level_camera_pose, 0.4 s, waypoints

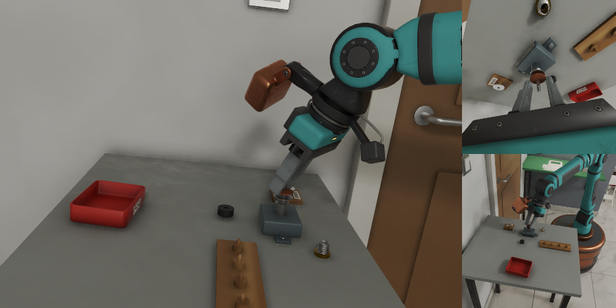R 105 218 635, -35 90 25, -57 0 -82, 29. Camera 293, 3 27 96, 99 -11 0
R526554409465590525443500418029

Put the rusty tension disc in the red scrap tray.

R523545409464590524444500417000
